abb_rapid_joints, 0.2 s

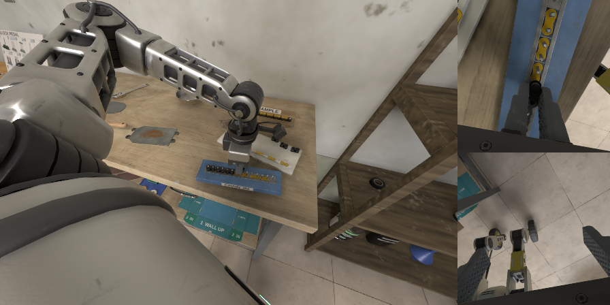R joints -25 127 35 114 -57 81 -139, 373 -279 235, 0 0 -100, 0 -100 0, 110. L joints 105 54 -118 127 -92 72 8, 343 199 56, 0 0 -100, -89 -45 0, 13. Torso joints 438. Base. Head 39 48. Camera 102 49 429, 53 42 -74, 62 -78 0
T_ROB_R: MoveAbsJ [-24.7,127.2,35.4,113.8,-57.3,81.4,-139.5], vmax, fine, tool0;
T_ROB_R: g_MoveTo 110.0;
T_ROB_L: MoveAbsJ [105.4,53.8,-118.0,127.0,-92.0,72.5,8.3], vmax, fine, tool0;
T_ROB_L: g_MoveTo 12.6;
Set_torso [437.6];
Set_base [0.0,0.0,0.0];
Set_head [38.6,47.7];

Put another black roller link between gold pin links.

T_ROB_L: MoveAbsJ [105.0,53.7,-118.2,126.9,-92.4,72.2,8.4], vmax, fine, tool0;
T_ROB_L: g_MoveTo 0.0;
Set_base [-0.2,0.0,0.0];
